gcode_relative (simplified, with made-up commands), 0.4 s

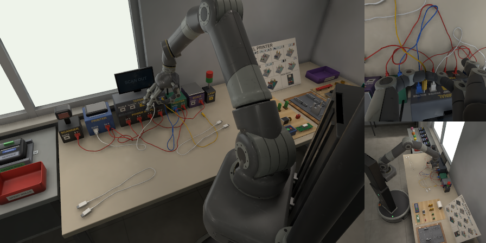R 572 -369 148, 12 13 -98, 66 73 18, 0, tips 0 -11 158, 30 95 176, 0 8 160, -30 95 176. Base. Camera 54 460 816, 35 -69 -63, -90 -44 -2

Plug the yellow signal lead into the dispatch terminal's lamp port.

G91 G1 X65.7 Y48.9 Z-15.7 A0.9 B-0.7 C1.8 S0.0
M100 (middle) 0.0 -1.3 -0.7
